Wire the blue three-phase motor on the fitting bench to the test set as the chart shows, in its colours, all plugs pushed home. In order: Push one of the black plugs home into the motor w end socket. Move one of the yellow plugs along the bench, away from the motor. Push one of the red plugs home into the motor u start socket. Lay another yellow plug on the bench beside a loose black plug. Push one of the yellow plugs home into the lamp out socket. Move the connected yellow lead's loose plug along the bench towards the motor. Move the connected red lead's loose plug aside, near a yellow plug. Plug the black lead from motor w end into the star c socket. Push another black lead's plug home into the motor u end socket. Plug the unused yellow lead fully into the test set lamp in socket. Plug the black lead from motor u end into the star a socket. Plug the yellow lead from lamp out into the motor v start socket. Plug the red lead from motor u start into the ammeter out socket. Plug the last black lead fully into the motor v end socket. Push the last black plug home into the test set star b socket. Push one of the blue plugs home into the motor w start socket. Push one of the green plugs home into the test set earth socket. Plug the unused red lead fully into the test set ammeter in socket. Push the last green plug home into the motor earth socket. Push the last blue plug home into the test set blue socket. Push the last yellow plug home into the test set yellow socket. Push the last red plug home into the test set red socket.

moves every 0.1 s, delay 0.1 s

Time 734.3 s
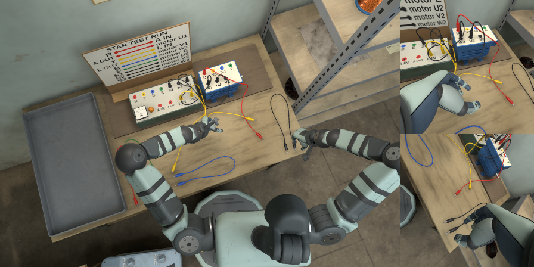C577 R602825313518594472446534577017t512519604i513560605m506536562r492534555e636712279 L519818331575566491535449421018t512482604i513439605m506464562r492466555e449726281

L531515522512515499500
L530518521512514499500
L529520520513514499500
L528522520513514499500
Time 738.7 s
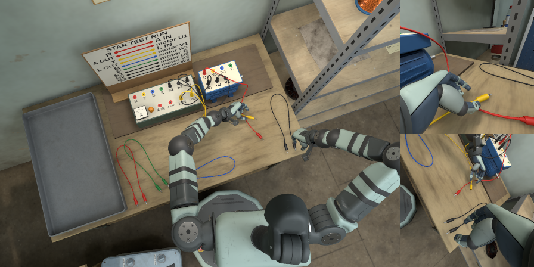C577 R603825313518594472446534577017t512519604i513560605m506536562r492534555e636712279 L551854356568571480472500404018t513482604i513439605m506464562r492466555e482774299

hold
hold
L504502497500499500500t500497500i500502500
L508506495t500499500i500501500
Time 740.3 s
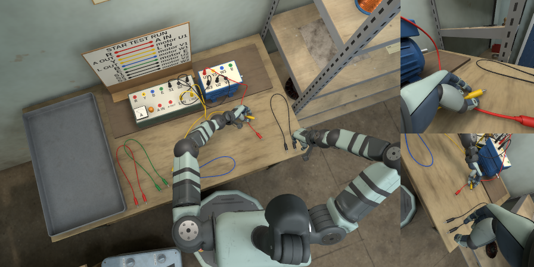C577 R603825313518594472446534577017t512519604i513560605m506536562r492534555e636712279 L556860354569570482474500403011t514477604i513443605m505463562r492466555e486780297

hold
Lt497505500
hold
Lt499497500i500503500
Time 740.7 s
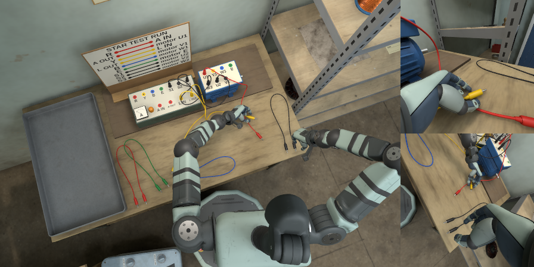C577 R603825313518594472446534577017t512519604i513560605m506536562r492534555e636712279 L556860354569570482474500403014t514479604i513443605m505463562r492466555e486780297

Lt500490498i501509498m500500498r500500498
Lt501484496i502515496m500500497
Lt500481494i502517494r500500497
Lm500500497
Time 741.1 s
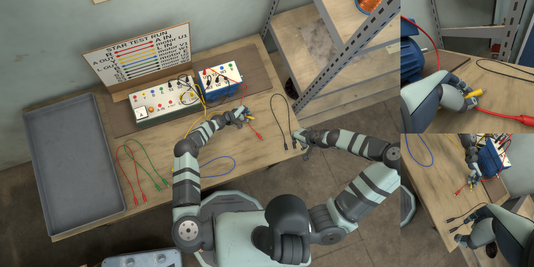C577 R603825313518594472446534577017t512519604i513560605m506536562r492534555e636712279 L556860354569570481474500403002t515472603i514451604m505463560r492466554e486780297

Lt499491498i501508498r500500498
Lt500489497i502510497m500500497r500500498
Lt500486495i502513495r500500498
Lt500484494i502515494m500500497r500500498
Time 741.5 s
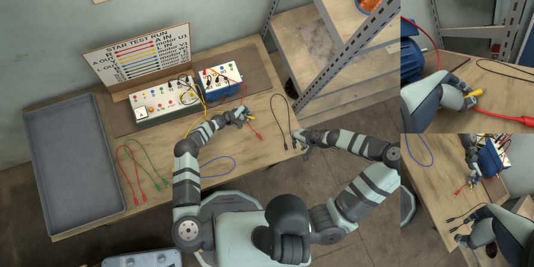C577 R603825313518594472446534577017t512519604i513560605m506536562r492534555e636712279 L556860354569570482474500403002t514471603i514451604m505463557r492466551e486780297

Lr500500498
Li503515494m500500498r500499498
Lt501484494m500499498r500499498
L499492498501500501500
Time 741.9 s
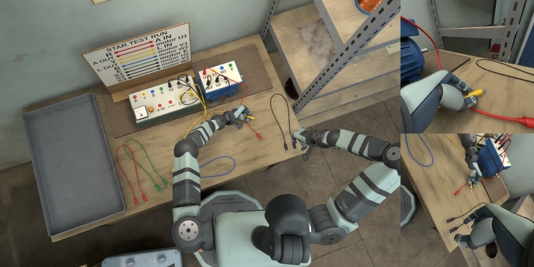C577 R603825313518594472446534577017t512519604i513560605m506536562r492534555e636712279 L556860354569570482474500403001t514471603i514451604m505463554r492465549e486780297

L500480498502501503500
L501464499505503507500t500488497i500512496r500499499e492461509
L500453499508505511500t500494499i500506498m500500499
L499447499510506513500i500507498
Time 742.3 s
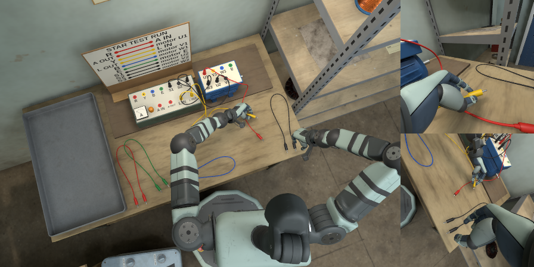C577 R603825313518594472446534577017t512519604i513560605m506536562r492534555e636712279 L556850354563576484471503404002t513471604i513450605m505462553r492464547e484770300

L499448499510506514500t501491497i502509497
L498449501509506514500t501488496i502511496
L496450503509506514500t501486495i502513495
L493450505510507514500t501487495i501512495
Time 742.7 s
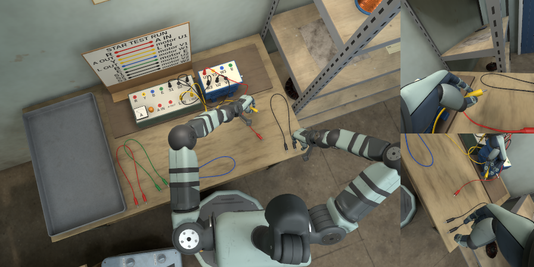C577 R603825313518594472446534577017t512519604i513560605m506536562r492534555e636712279 L555827355544589492462510408002t513471604i514451605m505462552r492464547e485744300

L490451508510507514500t501494498i501506498
L487452511510506514500i501506498
L484455514510506514500
L481457517510506514500
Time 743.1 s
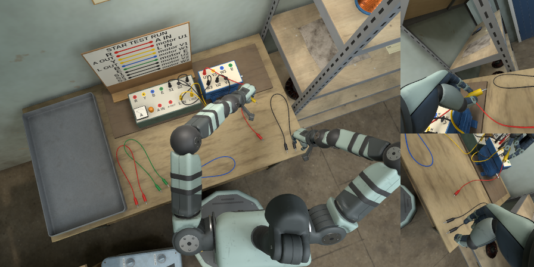C577 R603825313518594472446534577017t512519604i513560605m506536562r492534555e636712279 L550807360524597503450515414002t513471604i514450605m506462552r492464547e488724294

L479460520510506514500
L476465522510506514500
L473467525510506514500
L471472526510506514500
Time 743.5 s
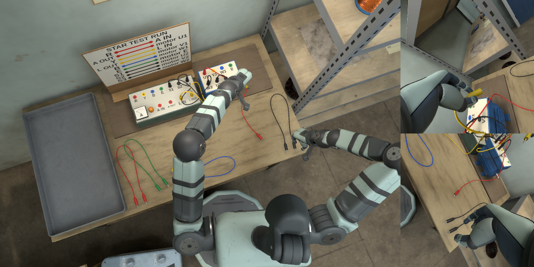C577 R603825313518594472446534577017t512519604i513560605m506536562r492534555e636712279 L539790370504599517440515422002t513471604i513450605m506462552r492464547e491714289

L470477527510506514500
L468484530510506514500t500492497i501508497
L466492531510506514500t500494498i501506498
L467507529510506513500t500492497i501508497
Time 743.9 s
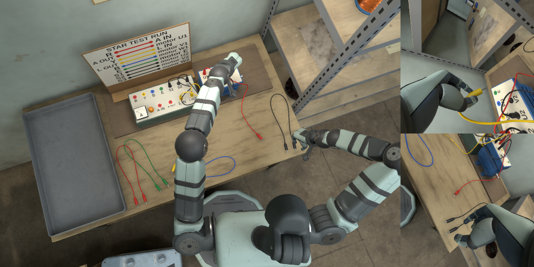C577 R603825313518594472446534577017t512519604i513560605m506536562r492534555e636712279 L525781384485594531430512430002t514471604i513450605m506462552r492464547e493714288

L471520527511506513500t500489497i502510497
L478534520511505513500t500487496i502512496
L486544511511506514500t500486495i502514495
L493545504510506513500i502513495
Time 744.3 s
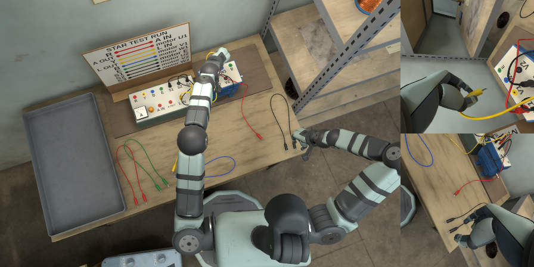C577 R602825313518594472446534577017t512519604i513560605m506536562r492534555e636712279 L514792396470583547422507438002t513470604i513450605m506462552r492464547e494723294

L498541500509505511500t500493498i501508497
L499534498507503509500t500495498i501506498
L500525497504502506500
L499513498502501503500t500494498
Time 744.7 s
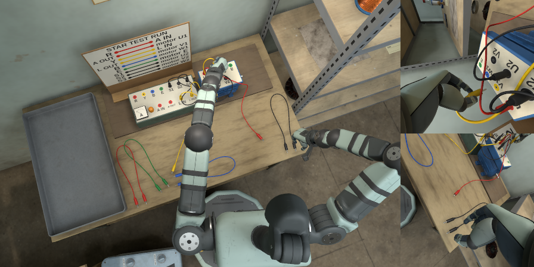C577 R603825313518594472446534577017t512519604i513560605m506536562r492534555e636712279 L513809397461572558417501444002t513471604i513450605m506462552r492464547e498733298

hold
hold
hold
hold
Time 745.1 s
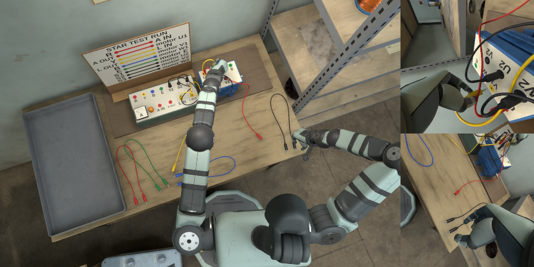C577 R603825313518594472446534577017t512519604i513560605m506536562r492534555e636712279 L513811397461570559417500445003t513471604i513450605m506462552r492464547e499735298

L498502498502500501500e497505502
L498505497503500502500
L498506497502500501500
L499505498
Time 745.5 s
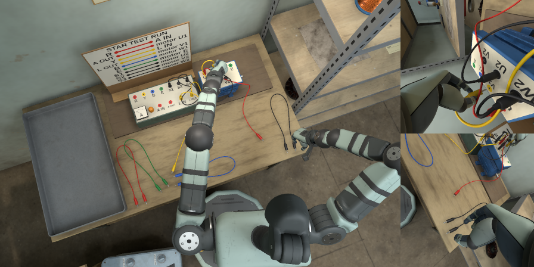C577 R603825313518594472446534577017t512519604i513560605m506536562r492534555e636712279 L512812396459568561417500445003t513471604i513450605m506462552r492464547e498736298

L498504499
L498503499
L499503499
L499502498
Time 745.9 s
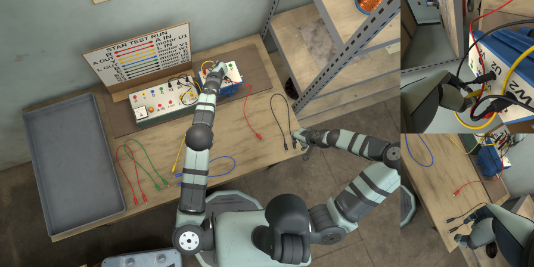C577 R603825313518594472446534577017t512519604i513560605m506536562r492534555e636712279 L512814396459568561417500445002t513471604i513450605m506462552r492464547e498737299

L499501498
Lt502491498i502509497
Lt502489497i502511496
Lt502487496i502513495
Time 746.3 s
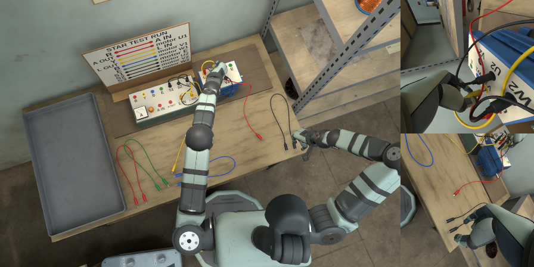C577 R603825313518594472446534577017t512519604i513560605m506536562r492534555e636712279 L512814396459568561417500445002t512471604i514450605m506462552r492464547e498738299

Lt502485495i502515494
Lt503484494i503517493
Lt503483493i503518492
hold
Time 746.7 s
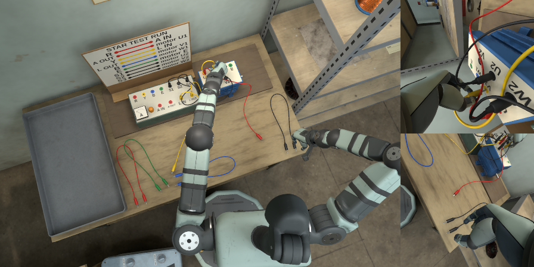C577 R603825313518594472446534577017t512519604i513560605m506536562r492534555e636712279 L512815397459568561417500445001t512470604i514450605m506462552r492464547e498738299

hold
L499499498
L499497498
Lt503486495i503515494
